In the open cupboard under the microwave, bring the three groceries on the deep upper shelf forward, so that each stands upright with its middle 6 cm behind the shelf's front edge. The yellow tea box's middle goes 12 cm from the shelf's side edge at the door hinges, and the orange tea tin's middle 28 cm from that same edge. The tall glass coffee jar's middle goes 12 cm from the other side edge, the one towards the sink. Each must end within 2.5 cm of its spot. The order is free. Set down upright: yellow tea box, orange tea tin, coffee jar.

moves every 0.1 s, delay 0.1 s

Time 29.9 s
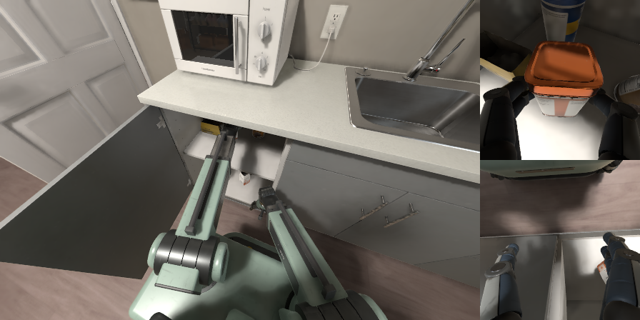C550 R533717337508599508407504538126t500425646i512574647m488574647e532647310 L485658445494564576600500507067t500545646i512461646m488461646e485618374

L499497490505506500500
L498497484508511500500
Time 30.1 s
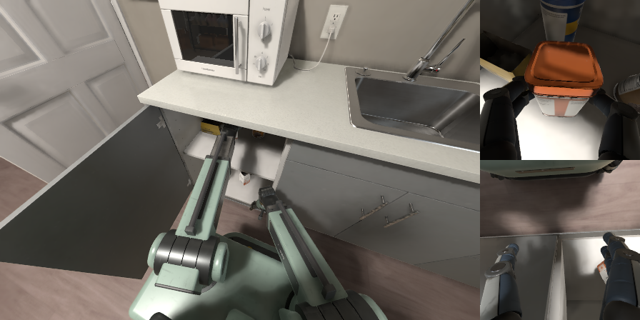C550 R533717337508599508407504538126t500425646i512574647m488574647e532647310 L486658444496563577600500505067t500545646i512461646m488461646e485618373

L497496480510514500500
L496496478510515500500
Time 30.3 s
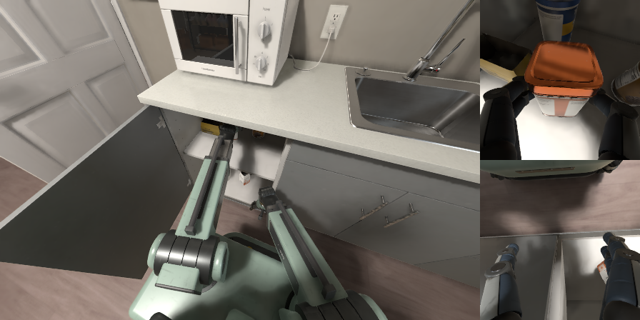C550 R533717337508599508407504538126t500425646i512574647m488574647e532647310 L485658442501560580600500499067t500545646i512461646m488461646e482619369

L496496478509514500500
L496497481507513499500
